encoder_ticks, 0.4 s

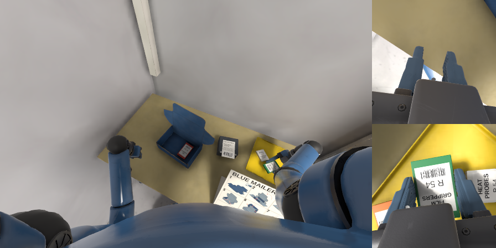R joints 61 29 49 11 -108 -162, 311 -542 917, -9 53 -84, 98 21 3, 55. L joints 2 -7 124 1 -106 -8, 412 225 1036, 18 -2 -98, -10 -100 0, 30. Torso joints 845. Base. Head -6 56. Camera 102 -8 1759, 56 -6 -83, -10 -99 0
2738,2376,2605,2174,815,200,55,2076,1964,3463,2064,838,1962,30,845,0,0,2048,1980,2685

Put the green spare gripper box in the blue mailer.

2888,2408,2679,2288,791,208,53,2078,1964,3463,2064,838,1961,30,845,0,0,2048,1981,2685
